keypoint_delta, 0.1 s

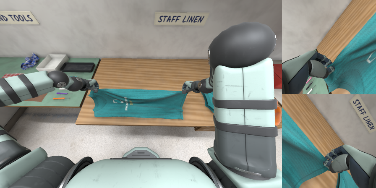R 291 520 381, -1 100 0, 2 1 100, 0, tips 14 37 102, 19 49 105, 3 49 105, -11 45 102. L -301 520 394, 0 100 0, -2 0 -100, 1, tips 14 -37 102, 17 -52 105, 3 -50 105, -11 -46 102. Base. Head 0 55. Camera 1491, 0 82 57, 100 0 0

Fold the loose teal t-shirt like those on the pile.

R500516515500499496501499505t502521489i498484493m500493497r500500500 L500515513501500505500500496t502479489i499517493m501507497r500500500 B500500500
